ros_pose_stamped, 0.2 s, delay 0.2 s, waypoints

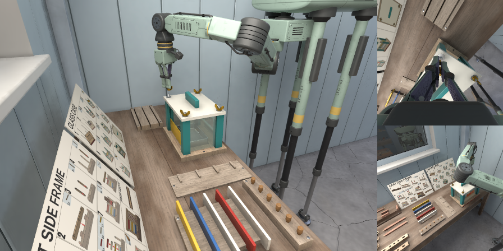R 673 -73 966, -1 1 -100, -84 -54 0, 3. Base. Camera 921 869 1252, -31 -84 -45, -94 35 -1
pose: {position: {x: 0.6726, y: -0.0725, z: 0.9658}, orientation: {x: -0.878, y: 0.479, z: 0.007, w: 0.002}}
gripper: {position: 0.0029}
base: {forward: 0.0000, left: 0.0000, turn_left: 0.000}

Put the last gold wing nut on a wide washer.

pose: {position: {x: 0.6741, y: -0.0791, z: 0.9548}, orientation: {x: -0.877, y: 0.481, z: 0.002, w: -0.001}}
gripper: {position: 0.0000}
base: {forward: 0.0003, left: 0.0000, turn_left: 0.000}
